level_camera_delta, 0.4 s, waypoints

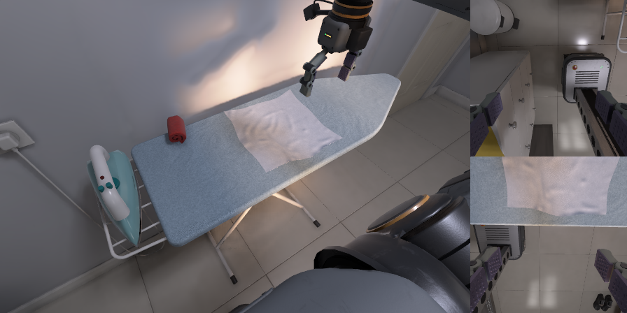R 203 302 458, 0 100 0, 85 0 52, 106. L -470 303 46, 0 100 0, 85 0 52, 106. Camera 1436, 0 77 64, 100 0 0

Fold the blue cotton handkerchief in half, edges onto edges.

R546505615532537520500 L500501499500500500500
